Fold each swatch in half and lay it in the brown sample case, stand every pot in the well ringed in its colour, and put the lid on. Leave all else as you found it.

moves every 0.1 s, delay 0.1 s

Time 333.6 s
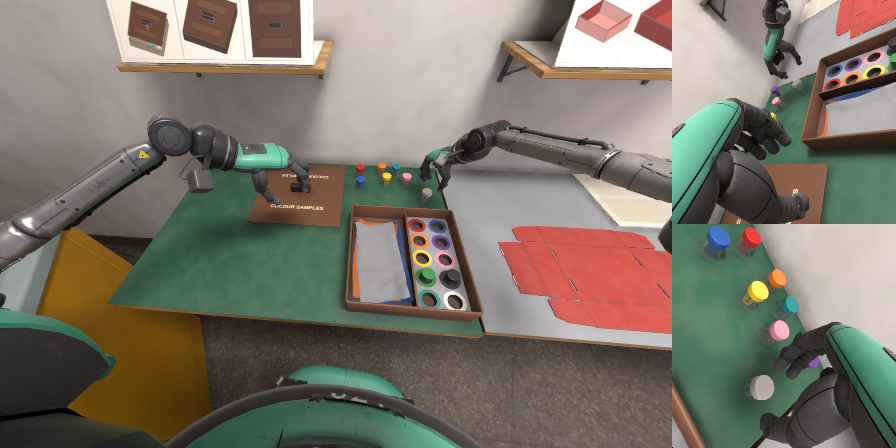C551 R573618383517599500459507591043t515518624i524576626m506576625r490540566l479539560e596542283 L475584339523597511413526459050t515486624i521421626m504421625r487421622l472418609e384563268 E508546

R504519513
R503516511500499500500
R501510506
R500504502
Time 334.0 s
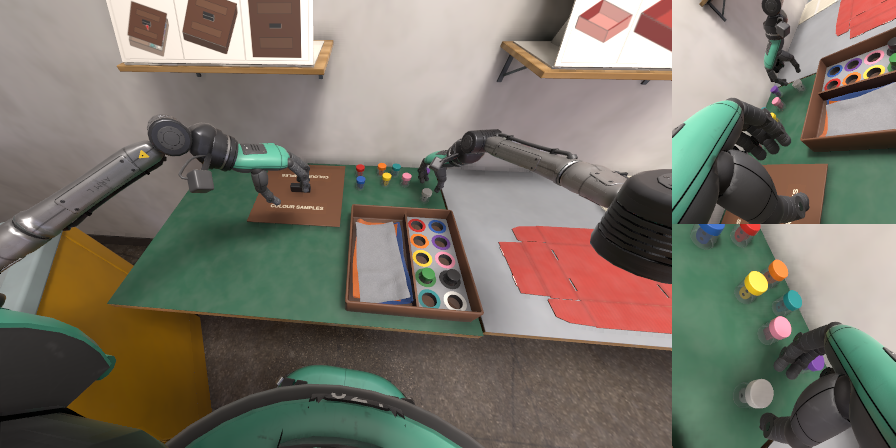C551 R574625388516599500458507590043t515518624i524576626m506576625r490540566l479539560e585549288 L475584339523597511413526459050t515486624i521421626m504421625r487421622l472418609e384563268 E508546

R501500500
hold
hold
hold
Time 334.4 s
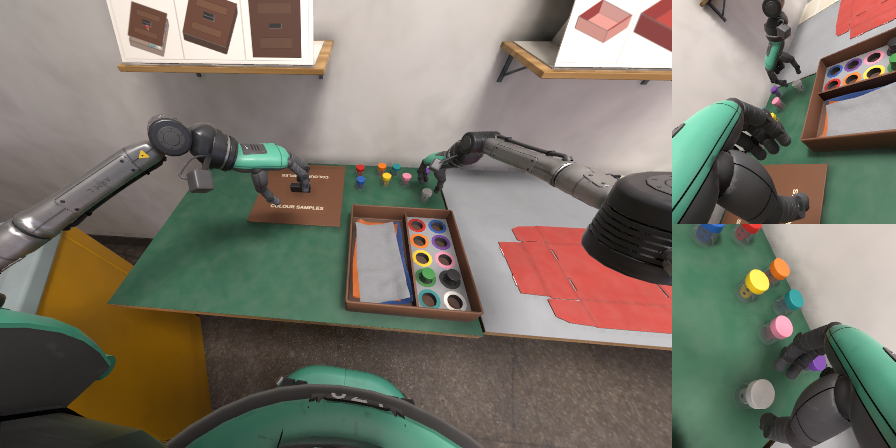C551 R574625388517599500458507590043t515518624i524576626m506576625r490540566l479539560e585550288 L475584339523597511413526459050t515486624i521421626m504421625r487421622l472418609e384563268 E508546

R500503500
R500508500
R499512500
R499513500
R499512500
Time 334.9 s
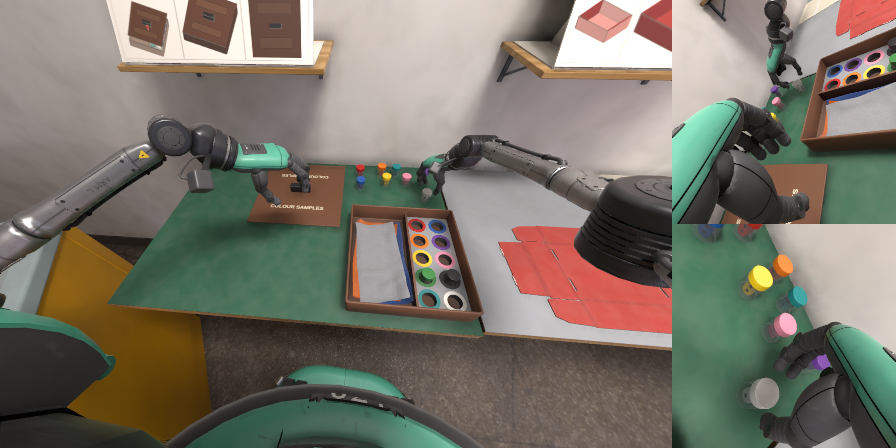C551 R574628388517599500458507590043t515518624i524576626m506576625r490540566l479539560e583551288 L475584339523597511413526459050t515486624i521421626m504421625r487421622l472418609e384563268 E508546

R501510500
R500506500
hold
hold
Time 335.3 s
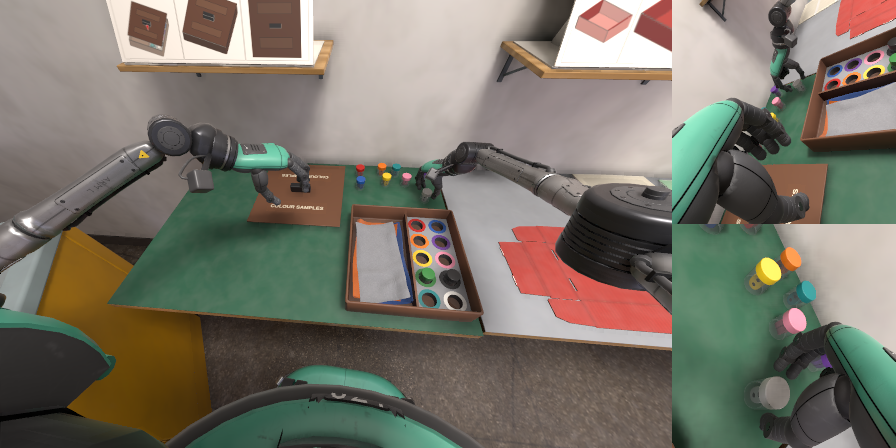C551 R574632388517599500458507590043t515518624i524576626m506576625r490540566l479539560e580554289 L475584339523597511413526459050t515486624i521421626m504421625r487421622l472418609e384563268 E508546

Rt500503500i500496500m500497500
Rt500505500i500494500m500495500
Rt500505500i500493500m500495500
Rt500505500i500493500m500495500
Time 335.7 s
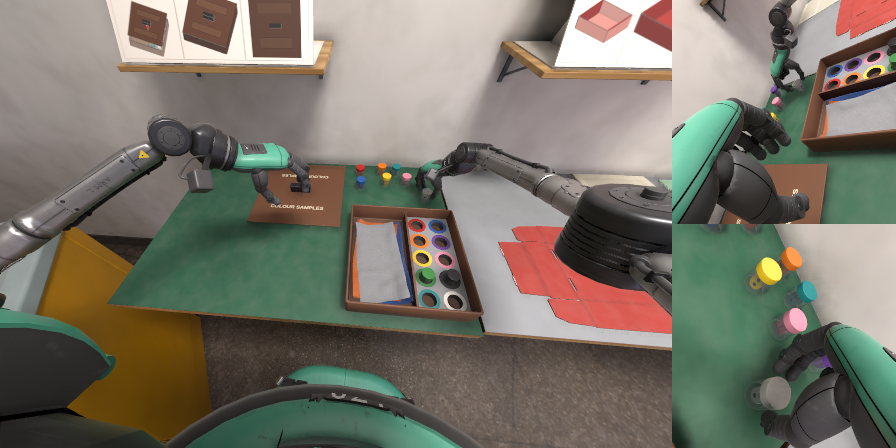C551 R574632388517599500458507590036t515521624i524572626m506572625r490540566l479539560e580554289 L475584339523597511413526459050t515486624i521421626m504421625r487421622l472418609e384563268 E508546

Rt500504500i500493500m500495500
Rt500504500i500493500m500495500
Rt500499500i500498499m500495500
Rm500495500
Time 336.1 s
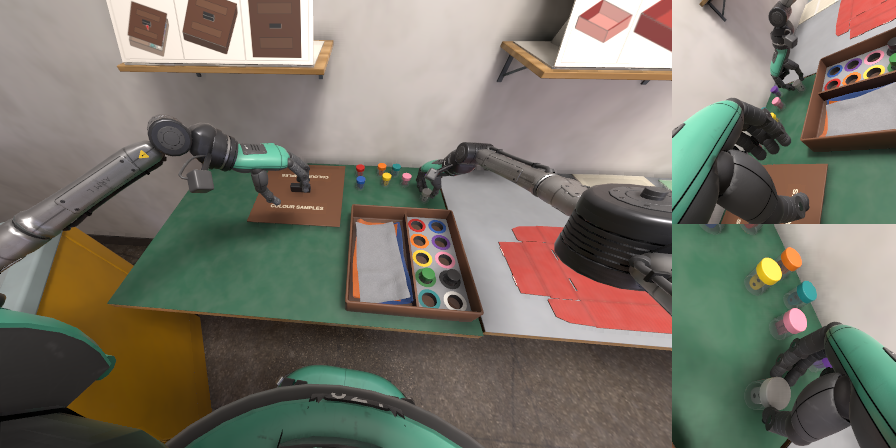C551 R574632388517599500458507590027t515523625i524566626m506566625r490540566l479539560e580554289 L475584339523597511413526459050t515486624i521421626m504421625r487421622l472418609e384563268 E508546

Rm500495500
Rm500495500
Rt500507499i499498500m500499499l500500499
Rt501512498i499496499m500498498r500500497l500500498
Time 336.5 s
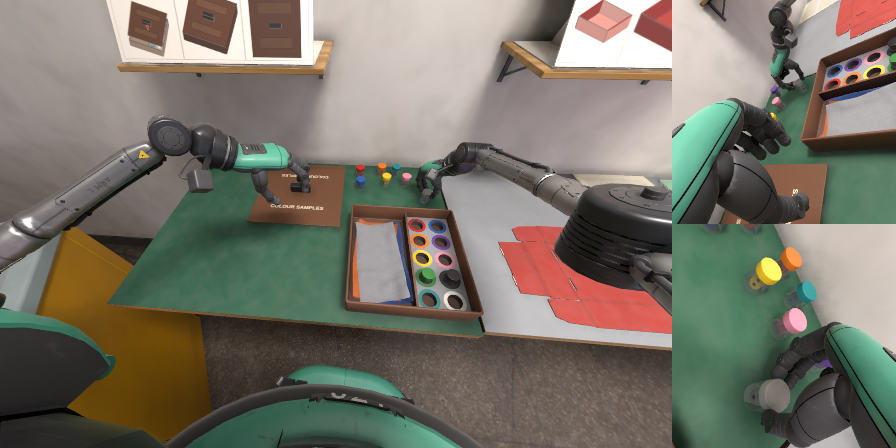C551 R574632388517599500458507590027t515522625i524565625m506562626r490540566l479539560e580554289 L475584339523597511413526459050t515486624i521421626m504421625r487421622l472418609e384563268 E508546

Rt501514497i499495499m500497498l501500497
Rt500509498r500500497
Rr500500497l501500497
Rt500507499r500500497
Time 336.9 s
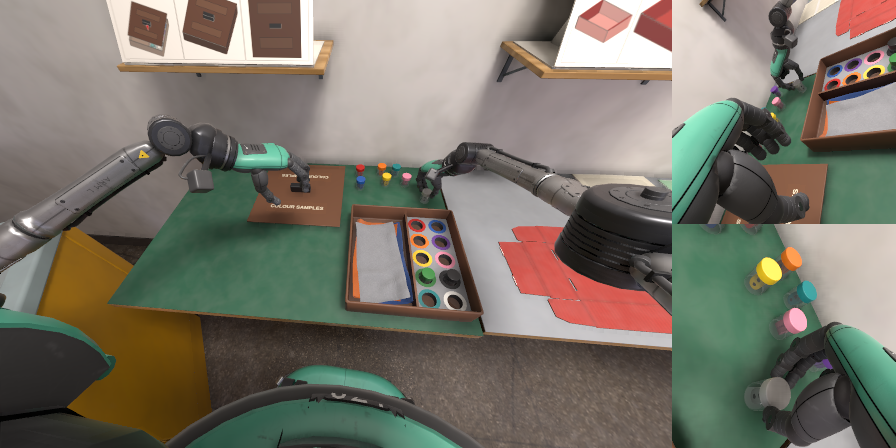C551 R574632388517599500458507590025t515524624i524565625m506564625r490540562l480539556e580554289 L475584339523597511413526459050t515486624i521421626m504421625r487421622l472418609e384563268 E508546

Rr500500497l500500498
R500498500r500500497l500500498
R500492500
R500484500e511486499
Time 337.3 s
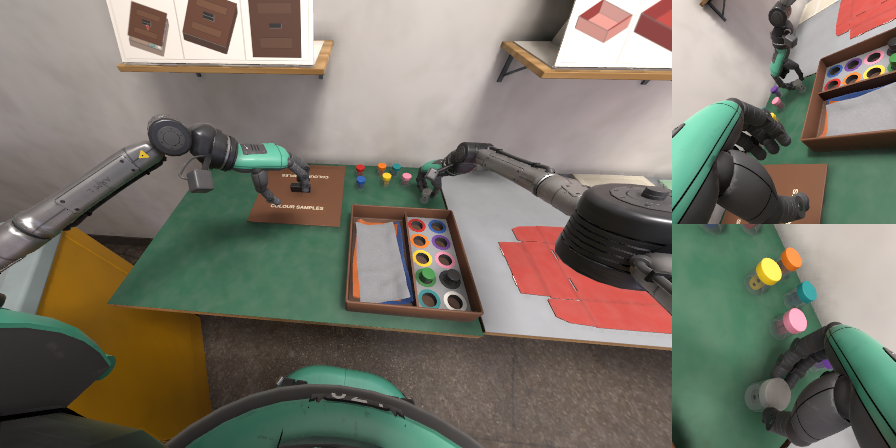C551 R574631388517599500458507590025t515524625i524565625m506563625r491540559l479539554e581554289 L475584339523597511413526459050t515486624i521421626m504421625r487421622l472418609e384563268 E508546

R500478500t501509498i500496499r499501498l500501499
R500475499
R500473494500499500500
R500472489500498500500i499496499r500501499l500501499
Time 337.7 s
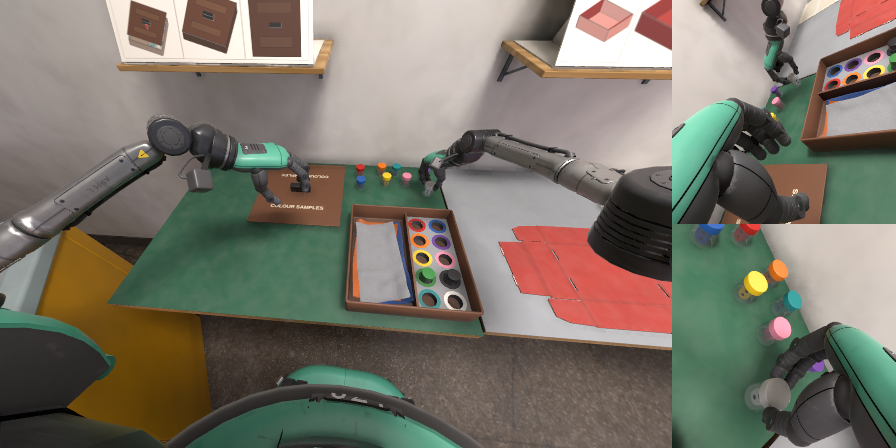C551 R574621388517599500457507590025t515524624i524565625m506563625r490541558l479540553e587546287 L475584339523597511413526459050t515486624i521421626m504421625r487421622l472418609e384563268 E508546

R499474482500498500500
R498477476500497500500t501510498i499495499r500501499l500501499
R498484471500497500500t501511498m500495498r500501499l500501499
R498490469500497500500t501512498
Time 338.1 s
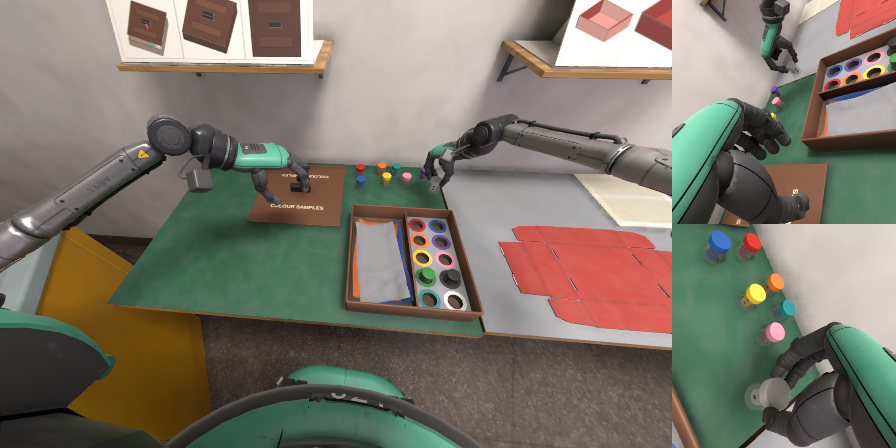C551 R573613380517599501454507589025t515524624i524565625m506563625r490542557l478541552e597540283 L475584339523597511413526459050t515486624i521421626m504421625r487421622l472418609e384563268 E508546

R498494465499496500500i499494498r500501499e526487477
R498495462499496500500e525487475
R498495459499496500500e525490472
R497496457500496500500e524493470
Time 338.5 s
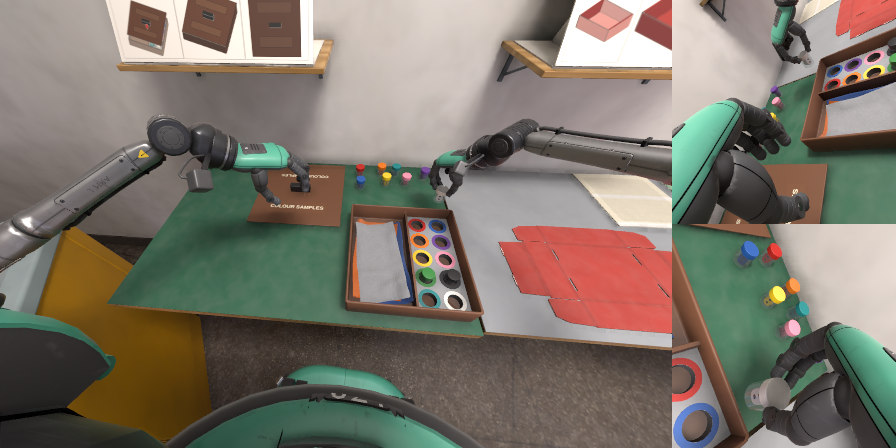C551 R572610363517598502450507586024t515524625i524565625m506563625r490543556l478542551e611534270 L475584339523597511413526459050t515486624i521421626m504421625r487421622l472418609e384563268 E508546

R497498455499496500500e523496468
R497498454499496500500e520497469
R498500454499496500500e519499467
R498500455499496500500e516500468
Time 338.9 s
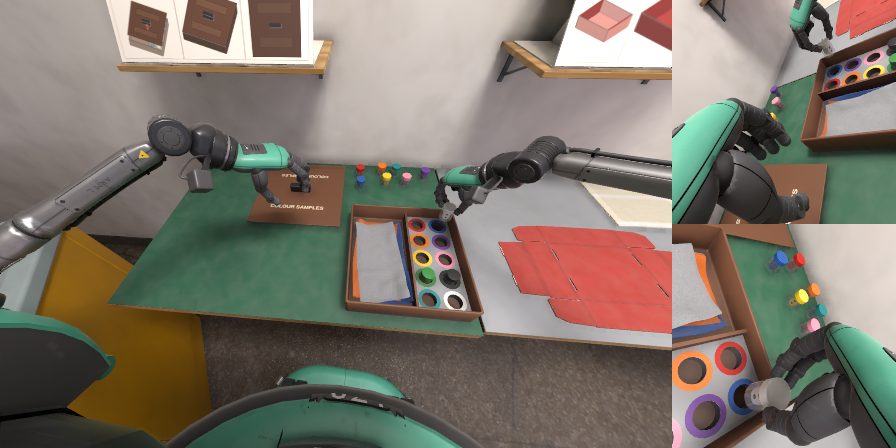C551 R571609347517598503445507584024t515524625i524565625m506563625r490543556l478542551e618532260 L475584339523597511413526459050t515486624i521421626m504421625r487421622l472418609e384563268 E508546

R498502455499496500500
R498502455499495500500
R498503456500495500500
R498504457500496500500
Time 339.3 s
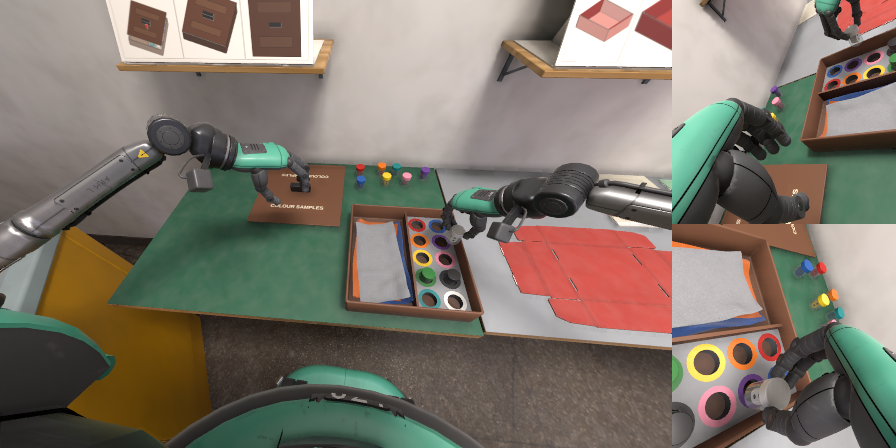C551 R570610329517599504440507580024t515524625i524565625m506563625r490543556l478542551e624533246 L475584339523597511413526459050t515486624i521421626m504421625r487421622l472418609e384563268 E508546

R498505459499496500500
R498506462499496500500
R498506466499497500500
R498507470499497500500t500508498i499496499m500496498
